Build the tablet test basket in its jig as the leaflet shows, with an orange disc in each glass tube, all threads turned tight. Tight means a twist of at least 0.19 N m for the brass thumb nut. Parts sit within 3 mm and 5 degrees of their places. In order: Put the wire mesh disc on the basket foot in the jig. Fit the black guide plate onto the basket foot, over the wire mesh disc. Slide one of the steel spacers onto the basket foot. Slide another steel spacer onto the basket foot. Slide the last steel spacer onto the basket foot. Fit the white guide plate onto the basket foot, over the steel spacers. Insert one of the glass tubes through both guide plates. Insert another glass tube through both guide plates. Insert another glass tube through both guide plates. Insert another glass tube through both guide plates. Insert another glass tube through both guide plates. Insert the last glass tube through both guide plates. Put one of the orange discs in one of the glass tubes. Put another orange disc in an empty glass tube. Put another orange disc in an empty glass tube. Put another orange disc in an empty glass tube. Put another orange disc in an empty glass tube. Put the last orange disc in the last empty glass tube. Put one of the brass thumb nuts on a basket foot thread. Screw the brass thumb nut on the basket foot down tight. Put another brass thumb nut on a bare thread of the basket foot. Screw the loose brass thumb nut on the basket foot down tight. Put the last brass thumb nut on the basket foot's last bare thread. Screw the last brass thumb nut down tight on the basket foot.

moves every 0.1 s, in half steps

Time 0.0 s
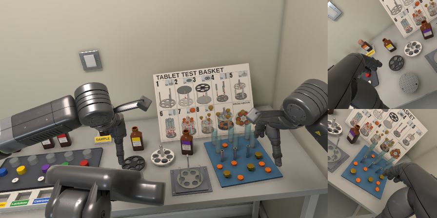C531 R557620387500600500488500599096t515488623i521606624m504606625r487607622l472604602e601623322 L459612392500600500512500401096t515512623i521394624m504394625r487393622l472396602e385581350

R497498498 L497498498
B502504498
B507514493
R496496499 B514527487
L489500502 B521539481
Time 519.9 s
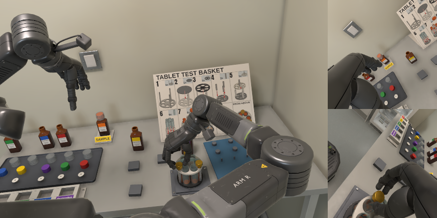C531 R496654415499600500400500492022t515528624i524565625m506564625r490541559l479541553e551601351 L433579411500600500498500400096t515512623i521394624m504394625r487393622l472396602e361567383

R498498499498506499500t502515496i499493498m500495498r500499505l500499505
R498498499500534500500t502525491i498489496m500490495r500501498l500501499
R498498496501570498500t502525491i498489496m500490495r500500497l501500497
R498496496501590498500t502523492r500500497l501501498
R498496496500592500500t503521493m500491497r500500497l500500498
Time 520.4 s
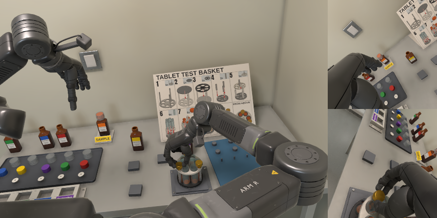C531 R496654415501600500405501532016t514532624i524563625m506563624r490540561l479540556e556600343 L433579411500600500498500400096t515512623i521394624m504394625r487393622l472396602e361567383

R497496498502588501500t504520493i498490497l500500498
R496498499500584500500t504518494i498491497m500492497r500500497l500500498
R496496499500570500500t504516495i498492498m500493497r500501497l500501498e507484483
R497496500502540501500t503514496i498493498m500494498l500501498
Rt503513496l500501498
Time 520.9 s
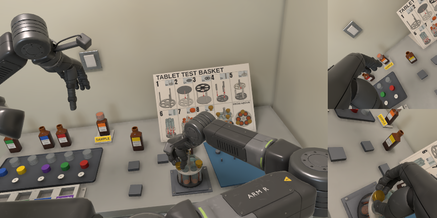C531 R496654415500600501442500581017t514531624i524563625m506563625r491541557l479541553e559597336 L433579411500600500498500400096t515512623i521394624m504394625r487393622l472396602e361566383

Rt503511497i499494499m500496499r499501499
Rl500501499
Rt502510498i499495499
Rt501504499i500498499m500498499
R497498498498496499500t499500500i500500499m500501500r501499500l500499500
R497498498498472499500t500499500i500502500
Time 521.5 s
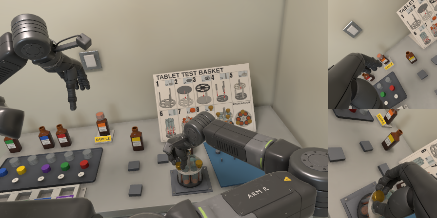C531 R496654415500600500441500580019t514529624i524564625m506563625r490541556l478542551e559597336 L433579411500600500498500400096t515512623i521394624m504394625r487393622l472396602e361567383

R498498499500442500500t500499500i499502500m500502500
R498498499500420500500
R498498499500410500500i500501500
R497498498500406500500
R497498498500404500500
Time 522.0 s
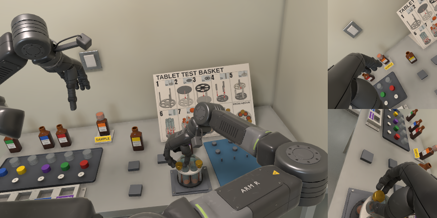C531 R496654415500600500402500520022t515528624i524566625m506565625r491541556l478541551e556600344 L433579411500600500498500400096t515512623i521394624m504394625r487393622l472396602e361567383

R497496498500418500500
R497498498500454500500
Rt500500499
R500498497
hold
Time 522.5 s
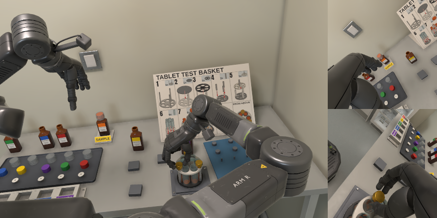C531 R496654415500600500400500491023t515528624i524566625m506565625r491541556l478541551e551601351 L433579411500600500498500400096t515512623i521394624m504394625r487393622l472396602e361566383

hold
hold
hold
R498498499
Re500494500
hold
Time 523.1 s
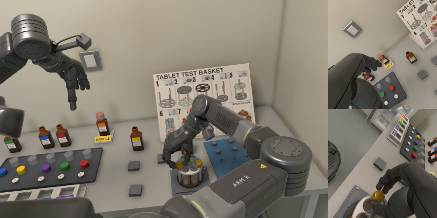C531 R496654415500600500400500492022t515528624i524566625m506565625r491541556l478541551e551601351 L433579411500600500498500400096t515512623i521394624m504394625r487393622l472396602e361566383

hold
Rt500500501m500501500r499500503l500500501
Ri500498500m500498500r499499510l501498508
R498498499500502500500t500503500i500497500l501498508
R497498498500508500500t501507498i500496499m500496499r500500506
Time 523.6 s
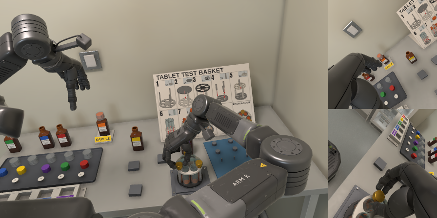C531 R496654415500600500400500492021t515528624i524564625m506564625r490540564l479539557e551601351 L433579411500600500498500400096t515512623i521394624m504394625r487393622l472396602e361566383

R500498497500538500500t502519494i499491497m499492496r500501499l500501500
R500498497500572500500t503528489i498487495m499487494r500500497l501500497
R498496496502590501500t503526490i498488496m499489495r500500497l501500497
R497496498503592500500t503524491m500489496r500500497l501501498e529480447
R497496498500588500500t504523492r500500497l501500498
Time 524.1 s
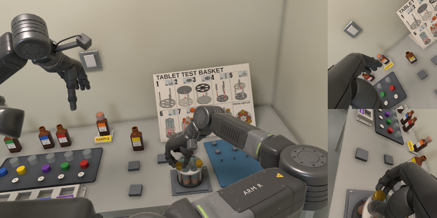C531 R496654415501600500412500548016t514532623i524563625m506562624r490540562l479539556e558599340 L433579411500600500498500400096t515512623i521394624m504394625r487393622l472396602e361567383

R497496498500584500500t504521493m500490497l500500498
R497496500500568500500t504519494i498490497m500491497r500500497l500500498
R497496500502538501500t503516495i498492498m500493497l500500498
Rt503514496i498493498m500494498r500501497l500501498
R498498499500502500500t502512496i499495498m500496498l500501498
